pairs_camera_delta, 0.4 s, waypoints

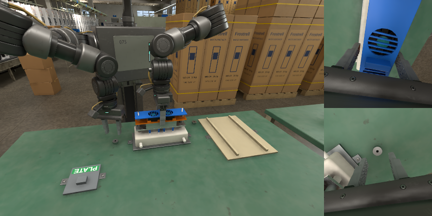R -210 99 644, -2 88 48, -99 -7 9, 44. L -6 40 653, -2 88 48, -20 -48 86, 72. Base. Camera 472, 2 -88 -48

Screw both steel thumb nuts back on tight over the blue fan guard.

R: position x=+0 y=+0 z=+0 | L: position x=+1 y=-15 z=-8 | base forward=+0 left=+0 turn_left=+0.0
